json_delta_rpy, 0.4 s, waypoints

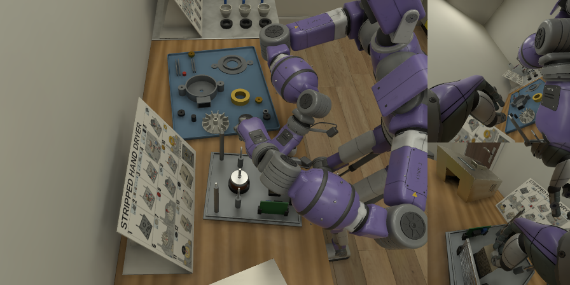R 382 212 114, 0 0 -100, 83 56 0, 12, tips 15 32 124, 24 60 125, 6 59 125, -10 40 66. L 482 202 252, 20 -54 -82, -28 77 -57, 12, tips 15 -33 125, 23 -60 126, 6 -61 125, -10 -40 66. Base. Camera 565 851 1027, 1 -63 -78, -100 1 -1

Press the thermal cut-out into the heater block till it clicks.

{"right": {"rotation": {"roll": 0.2, "pitch": -0.2, "yaw": 0.0}, "grip": 0.04, "thumb": {"thumb_x": 0.1, "thumb_y": 5.0, "thumb_z": 0.0}, "index": {"index_x": 0.0, "index_y": -4.0, "index_z": 0.0}, "middle": {"middle_x": 0.0, "middle_y": -2.5, "middle_z": 0.0}, "ring": {"ring_x": 0.0, "ring_y": 0.0, "ring_z": 0.1}}, "left": {"position": {"x": 0.3, "y": 0.0, "z": 0.0}, "thumb": {"thumb_x": 0.4, "thumb_y": 0.5, "thumb_z": -0.2}, "index": {"index_x": 0.0, "index_y": 0.7, "index_z": -0.5}, "middle": {"middle_x": 0.0, "middle_y": -0.1, "middle_z": 0.1}, "ring": {"ring_x": 0.5, "ring_y": 0.0, "ring_z": -0.2}}, "base": {"forward": 0.0, "left": 0.1, "turn_left": 0.0}}
